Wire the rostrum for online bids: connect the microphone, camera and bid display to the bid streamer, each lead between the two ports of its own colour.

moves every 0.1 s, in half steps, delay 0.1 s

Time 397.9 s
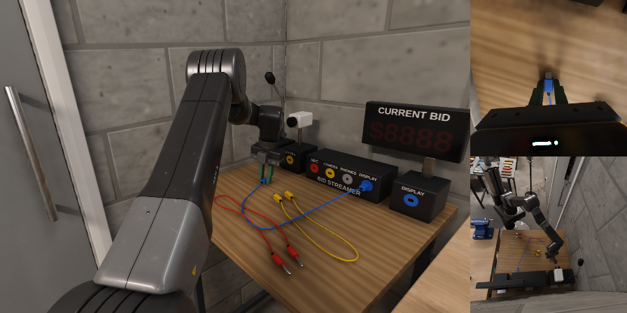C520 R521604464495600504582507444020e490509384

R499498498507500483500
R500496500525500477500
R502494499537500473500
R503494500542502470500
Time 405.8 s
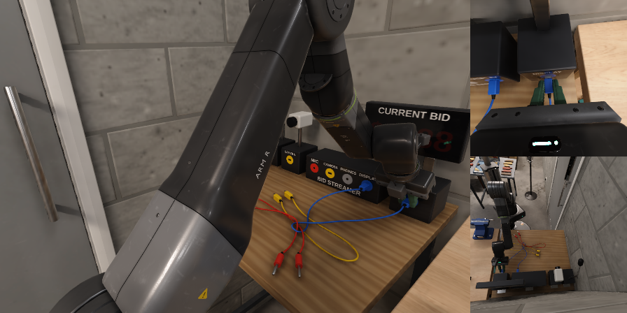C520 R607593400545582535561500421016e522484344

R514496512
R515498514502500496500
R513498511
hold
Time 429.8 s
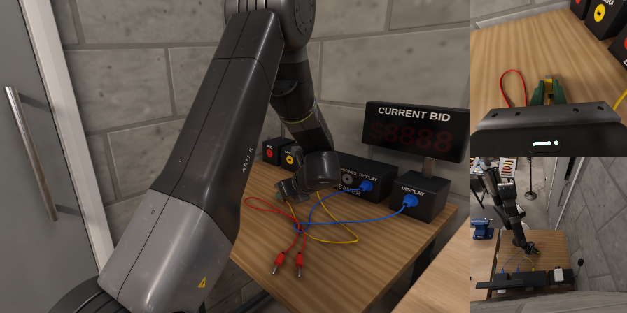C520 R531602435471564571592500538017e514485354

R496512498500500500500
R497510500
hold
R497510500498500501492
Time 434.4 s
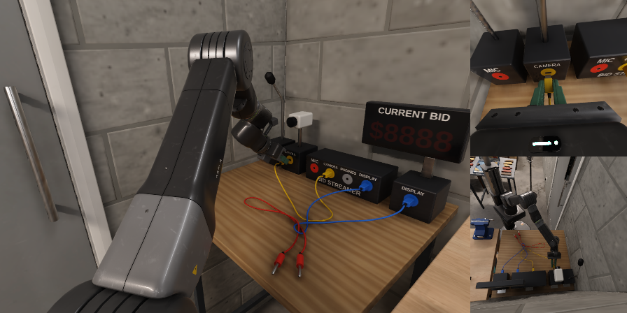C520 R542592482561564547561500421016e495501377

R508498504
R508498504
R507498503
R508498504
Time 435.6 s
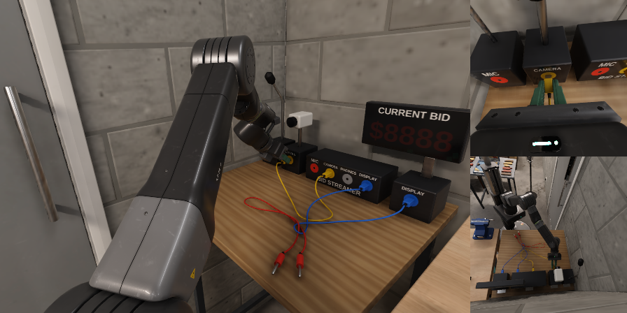C520 R544592483560566545561499420016e496502378

hold
hold
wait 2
R502498499503500498500
R498496494506498498500
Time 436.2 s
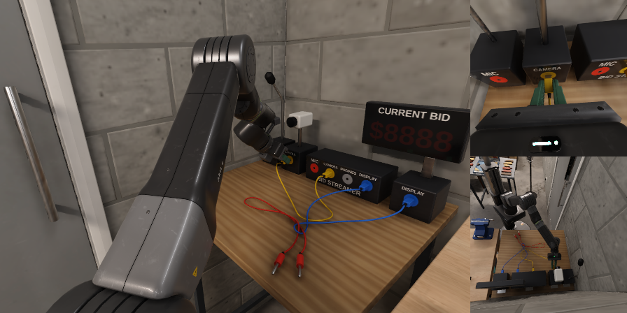C520 R544593483561565545560499420016e496502378

R493494490
R488496487502500499500
R489496491
R494498495
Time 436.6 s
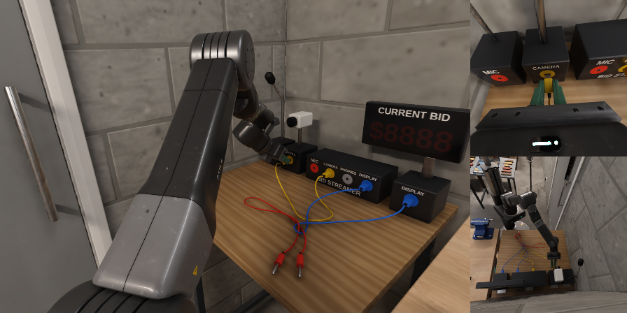C520 R542592481561563548561500421016e495500377

R498498497
hold
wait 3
R502498499
R504496502498500501500
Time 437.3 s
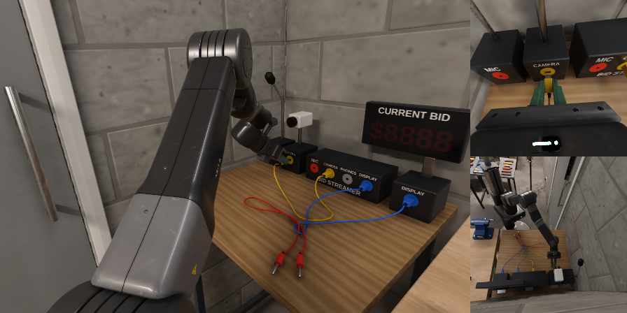C520 R542592481561563547561500421016e494500377

R505496504
R505498504
R506498505
R508498504
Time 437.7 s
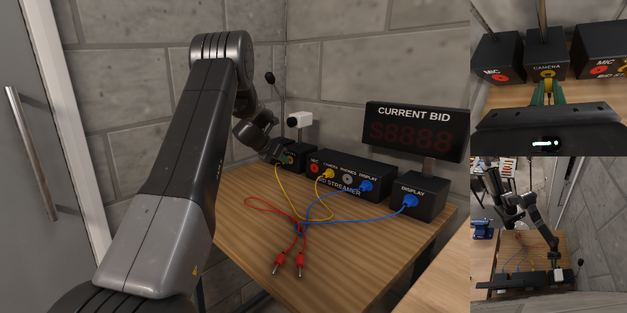C520 R543592482561564547561500421016e495501377

R507498503
R505498504
R506498505
hold
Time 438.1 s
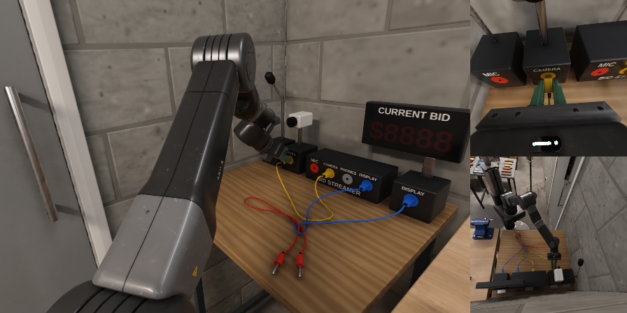C520 R544592483561564546561500421016e496502378

R506498505502500499500
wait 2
R500498500
R495498496
R490498490
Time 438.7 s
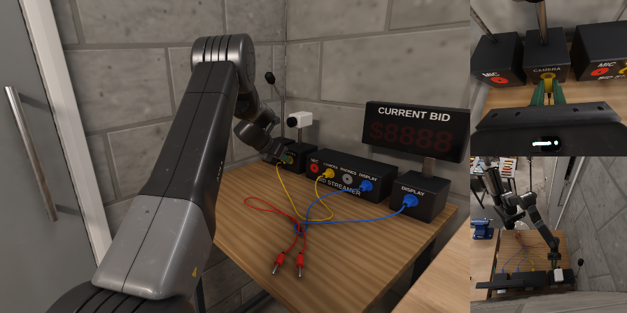C520 R544592483561564546561500420016e496502377

R486498488
R489496491
R494498495
hold
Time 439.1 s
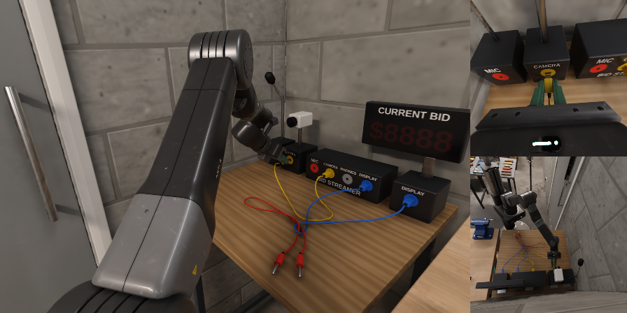C520 R542592481561564547561500421016e494500377

hold
hold
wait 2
R500498497498500504500
R504500499493500510500
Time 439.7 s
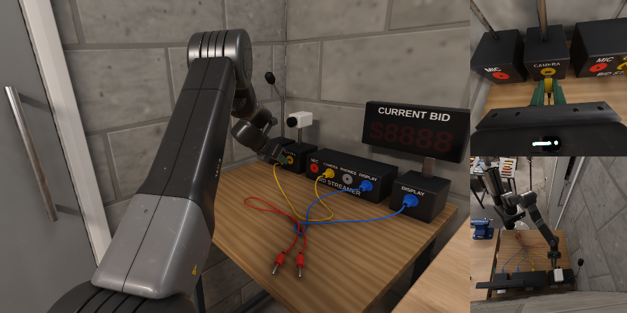C520 R542592481561564547561500421016e494500377

R506502501489500515500
R507500503493500510500
R508498504
R506498505
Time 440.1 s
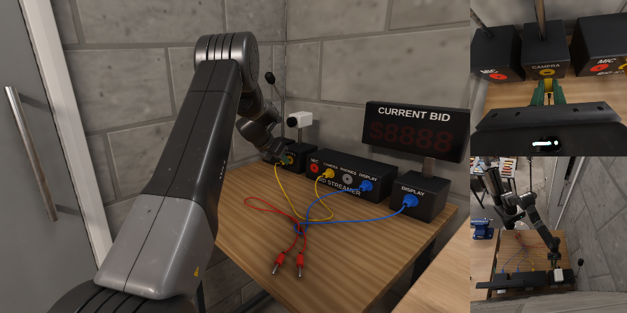C520 R543593481556571542561500420016e497501377

R505498504
R507498503
R508498504
hold
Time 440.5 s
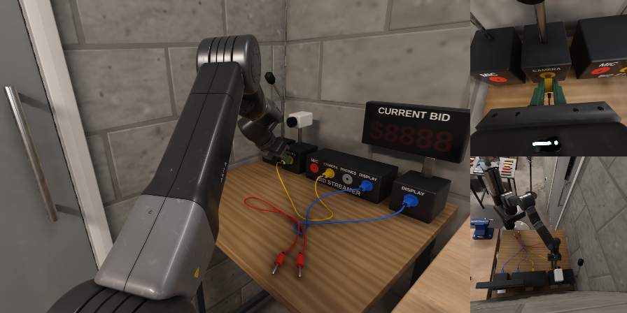C520 R544593482555572542561500421016e498503377

hold
R500498500
R494498495
R490498490
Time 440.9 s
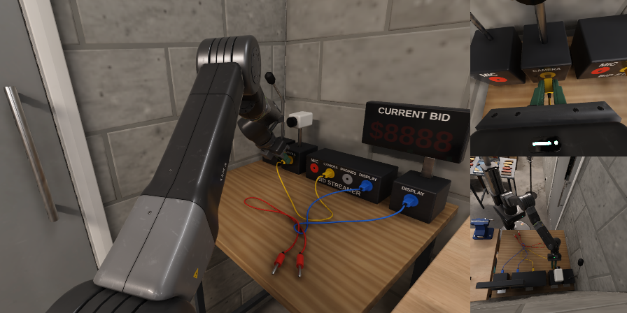C520 R544593482556571542561500420016e498502377

R486496488
R489496491
hold
R498500497
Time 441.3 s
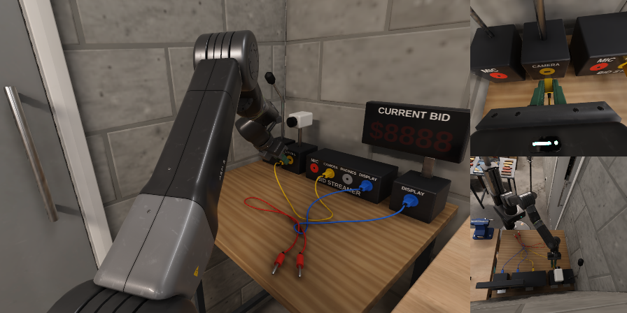C520 R542592481556571542561500420016e497501376

hold
hold
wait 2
R502498499
R504498502
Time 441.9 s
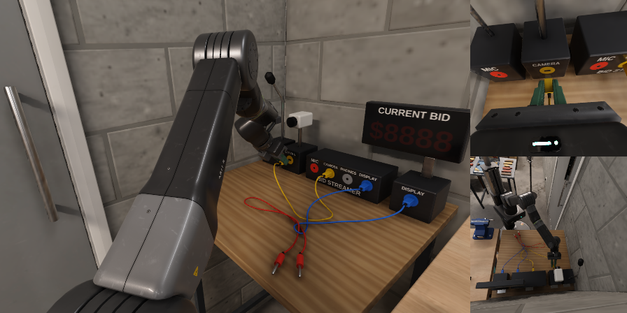C520 R542593481556571542561500420016e497501376

R505500504
R506500505
R508498504
R508498504
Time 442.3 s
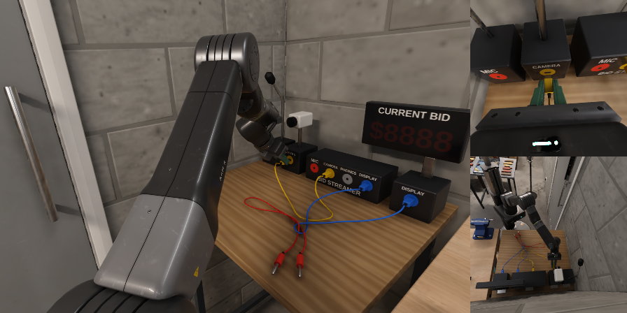C520 R543593482556571542561500420016e498502377

R508498504
R506498505
R505494504
hold
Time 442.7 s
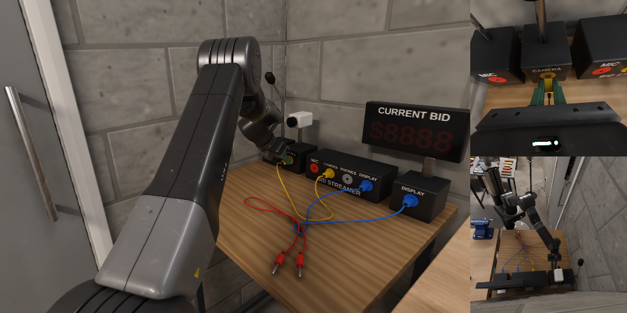C520 R544593483556572542560500420016e499503378

hold
R504496502
R508496504
R510496507
R512496506
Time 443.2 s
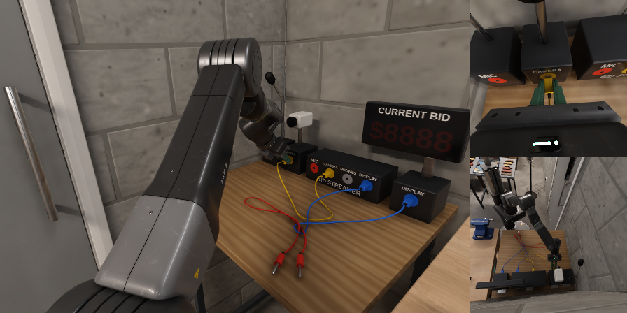C520 R545593483555572542561500420016e499504378

R513496508
R517496510
R514496510
R513496508
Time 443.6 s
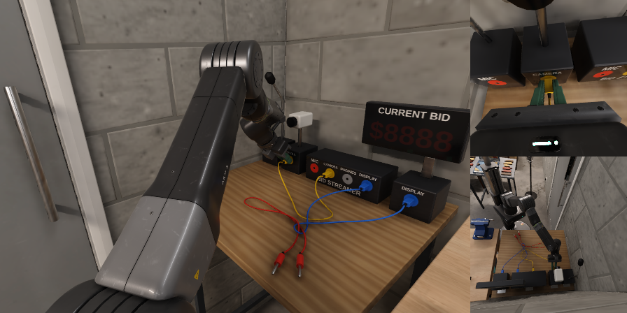C520 R546593484555572541561499420016e500505379

R512496506
R508496504
R506496501
R502496499
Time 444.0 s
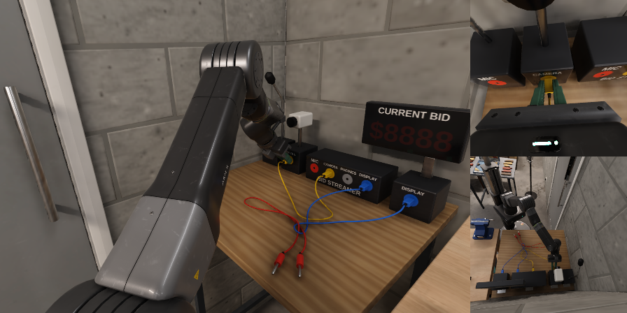C520 R546593484555572542561500421016e500505378

R499496496
R498496494
hold
hold
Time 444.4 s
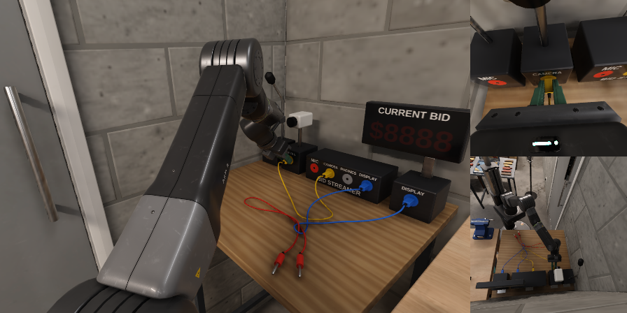C520 R546593484555571543561500421016e499504378

R500496497500502500511
hold
hold
R500494497
hold
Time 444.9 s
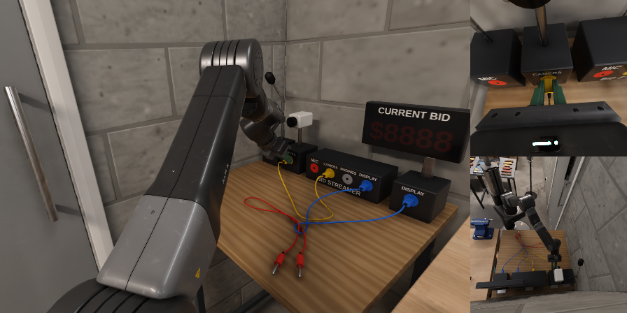C520 R546593484555572543561500421016e499504378

R499498498
hold
hold
hold
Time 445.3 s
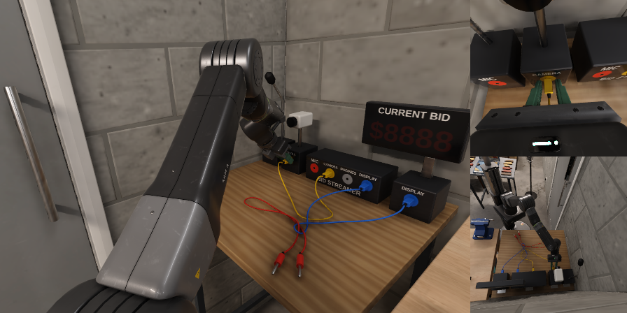C520 R546593484556571542560500420027e499504378

hold
R497490495
R493482493
R489470488499498498500
R484466482498494494503
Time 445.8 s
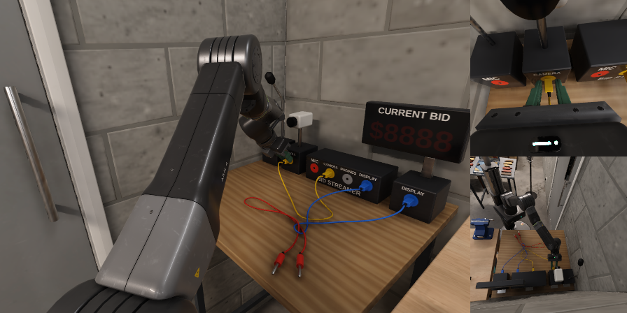C520 R545590483556571542561500420027e499503377

R485466469496482484500
R489472454490466473500
R493480439485448462500
R492490427481432452500
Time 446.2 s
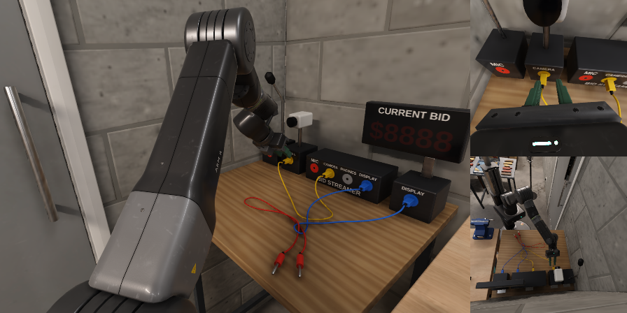C520 R542583473557563552577481439030e495490368

R490496421479424451500
R488498422480422455500
R488500428482428461500
R488502432484434467500
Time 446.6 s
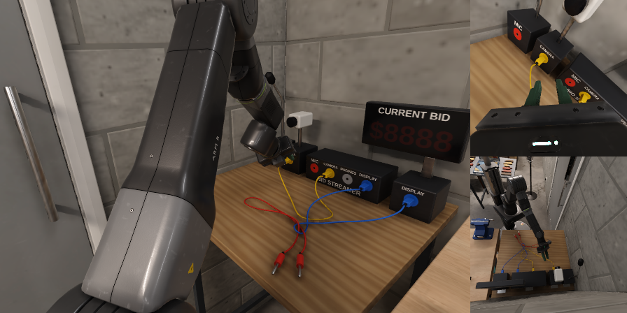C520 R540583457541555573584446493030e496479355

R486504429483432470500
R484506420481426470500
R481506412478420469500
R482508410478418469500
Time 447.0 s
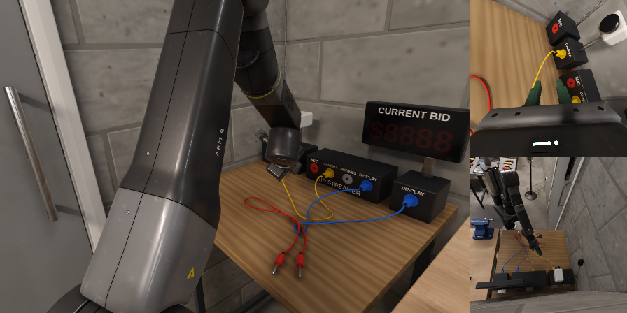C520 R536584440510560580558431544030e499473344

R484508408477416472500
R484508408474416474500
R484508403469414478500
R486508402465412478500
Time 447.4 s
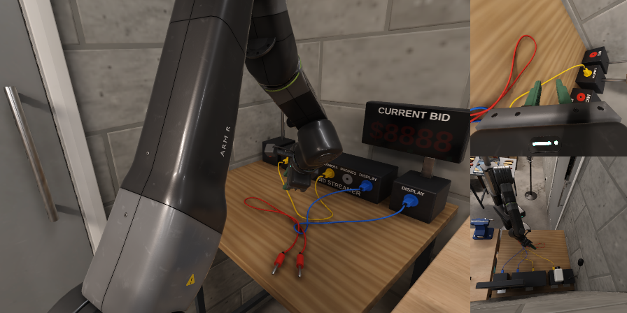C520 R532586419476575561503437578030e502471338

R489508399462410481500
R490506397455410485500
R492506393447410488500
R493504391440410492500
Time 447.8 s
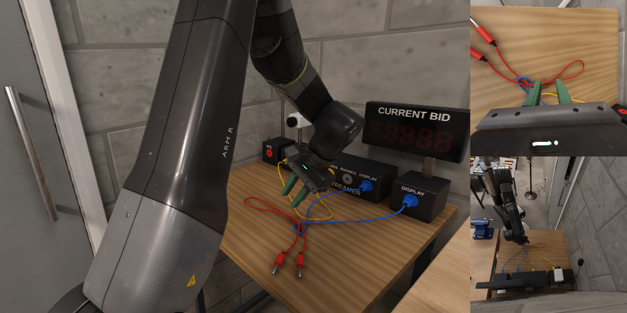C520 R530588395460591509442467574030e503473341

R497502394432414497500
R500500397424420503500
R500502411427434505500
R499512434444454504500
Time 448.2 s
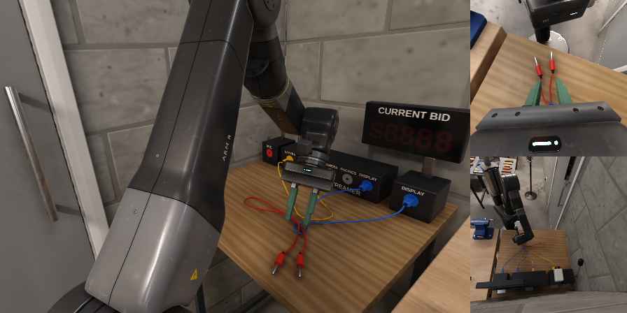C520 R530588372473576441407496537030e501481354

R498522457462472502500
R497526475481486501500
R497522490
R498512497500500500500
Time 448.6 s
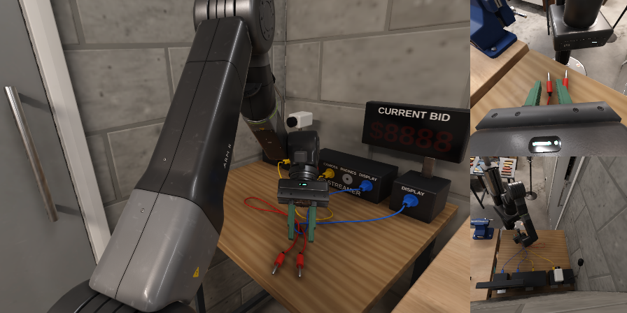C520 R530592366481564426403500525030e502486361

hold
hold
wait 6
R497510490
R496520481
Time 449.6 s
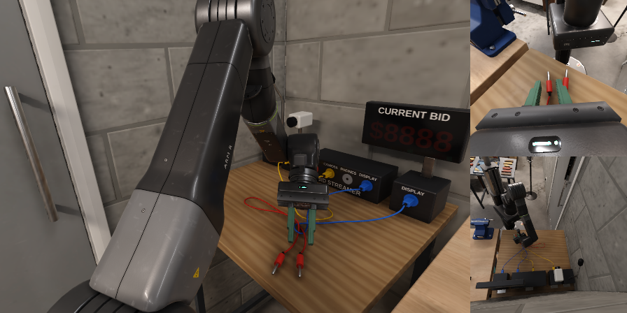C520 R530593366481564426403500525030e502487362

R496528481500498500500
R498530487500498500484
R498526494
R498518497
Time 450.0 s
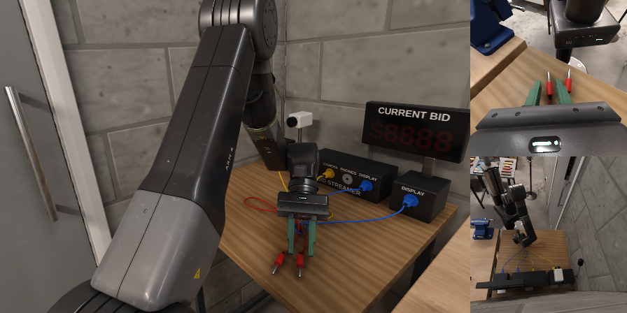C520 R530600363481564425403500524030e503490364

R499510498
R499504498
R499502498
R499504498
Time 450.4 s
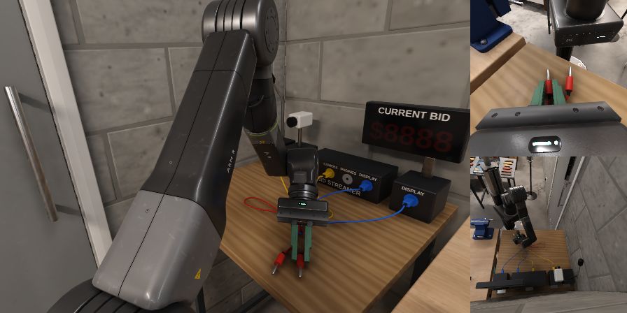C520 R530602363481564426403500524015e504490365

R499506498
R499510498
R499510498
R499510498
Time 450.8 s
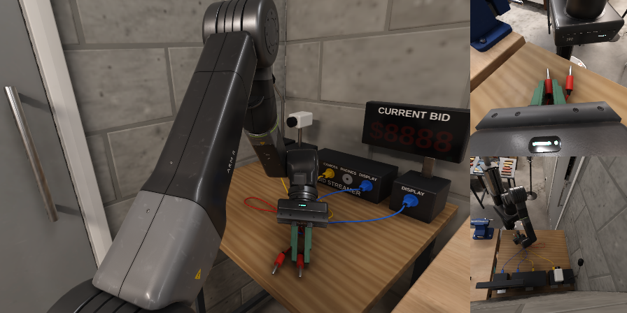C520 R530603363481564425403500524015e504491365

hold
R499510498502500499493
R499508498502500499493
R499506498502500499493
hold
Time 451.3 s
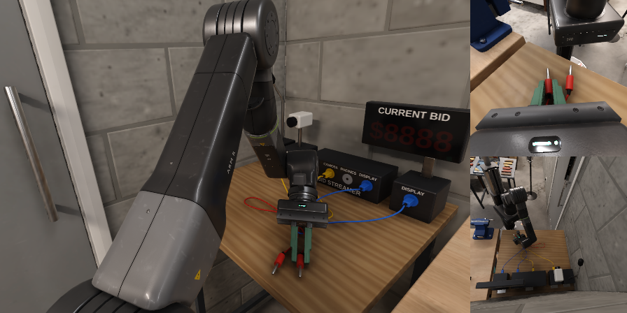C520 R530603363481563425403500524015e504492366

hold
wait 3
R500494497
R502478499
R502456506503492498500
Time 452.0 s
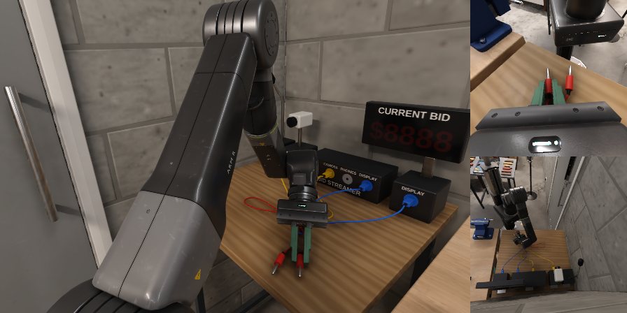C520 R530602363481564425403500524013e503490364

R506448518506478495500
R514458544512456489500
R525472569516432484500
R530486589517412483500
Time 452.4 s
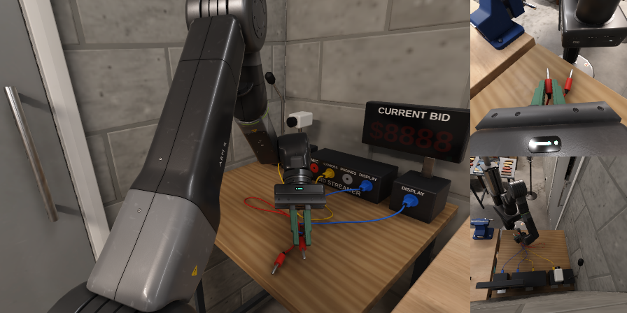C520 R533593370503569428400505500013e493483361

R532494603516402484500
R530494611511400487500
R528494615506400491500
R525496617501404492500
